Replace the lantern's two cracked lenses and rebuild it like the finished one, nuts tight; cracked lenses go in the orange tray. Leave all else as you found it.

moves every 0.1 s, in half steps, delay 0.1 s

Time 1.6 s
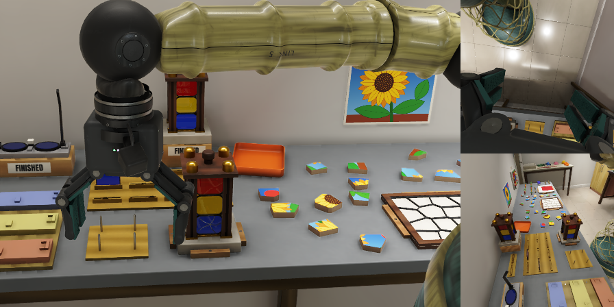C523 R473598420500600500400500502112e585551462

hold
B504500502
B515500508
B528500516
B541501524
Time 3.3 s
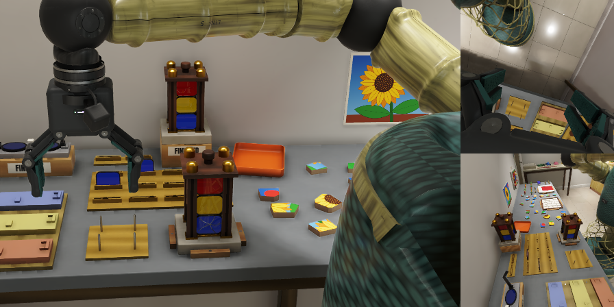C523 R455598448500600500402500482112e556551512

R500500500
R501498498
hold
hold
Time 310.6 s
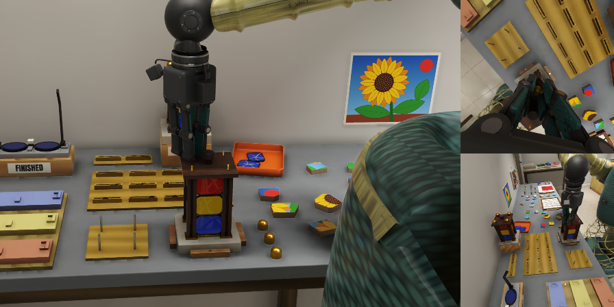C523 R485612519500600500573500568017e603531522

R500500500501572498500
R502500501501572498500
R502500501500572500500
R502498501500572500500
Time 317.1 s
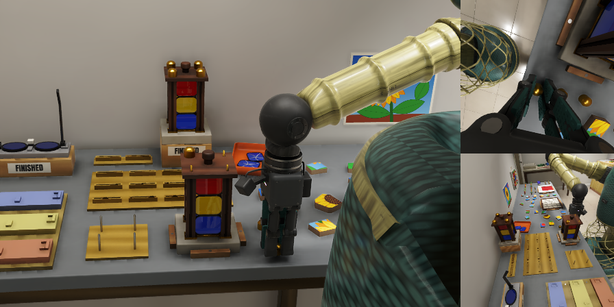C523 R526646500500600500481500598017e634555536

R497426501500438500500e518492495
R495428502500418500500e513496497
R493432501500408500500
R492434503500400500500
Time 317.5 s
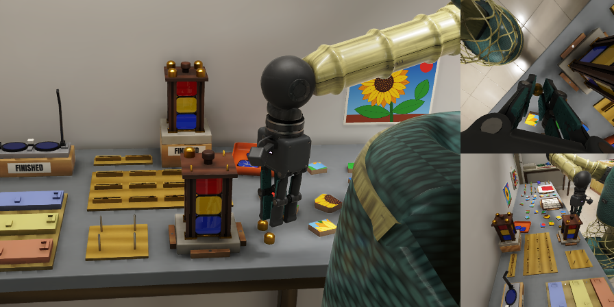C523 R525631499500600500437500577017e638552534

R489436504500398500500
R486436502500398500500e490514506
R481436502500398500500e485518508
R477440506500396500500
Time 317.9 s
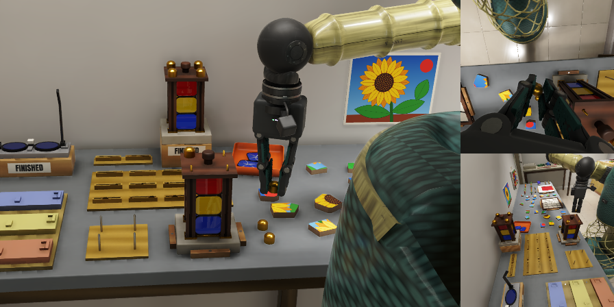C523 R523616500500600500401500512017e638554535

R471442510500398500500
R462448510500398500500
R452456512502396501500
R444468515502396501500e437528509
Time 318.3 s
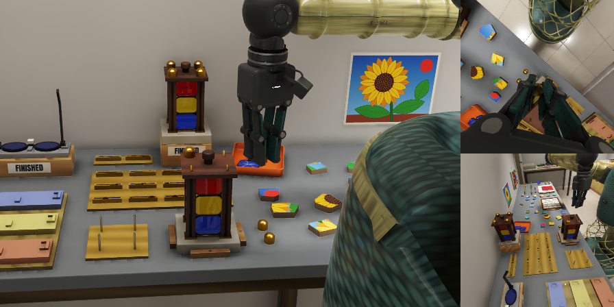C523 R516604502500600499421499439017e632557537

R439480515500400500500e433534509
R444500515500418500500e440534508
R452518512502436501500e452534507
R471532506502462501500
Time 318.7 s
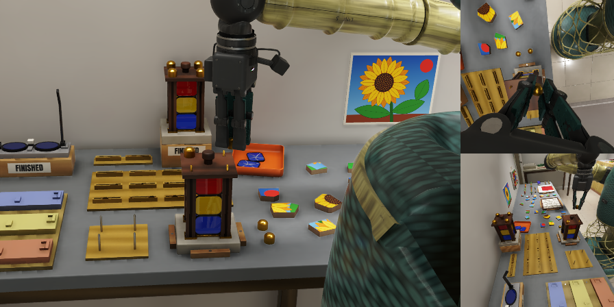C523 R504601506501600499476499403017e618564539

R488536501502486501500
R498522499
hold
hold
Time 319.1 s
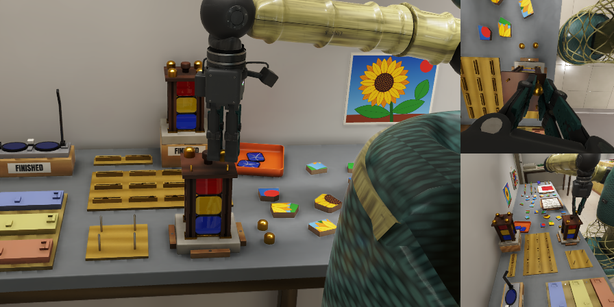C523 R501607506500600500488500401017e614568540

hold
R504502500
R507504499
R510504498
R507506499
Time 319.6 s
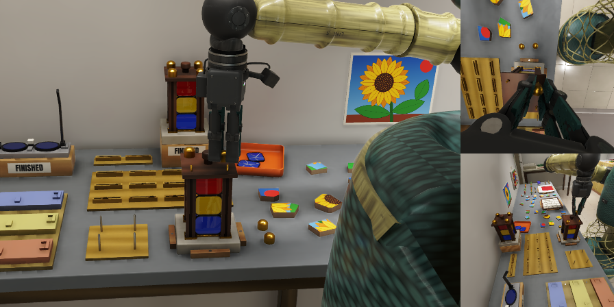C523 R502607506500600500488500401017e615568540

R503508499
R500510500500498500500
R500510500
R500508500
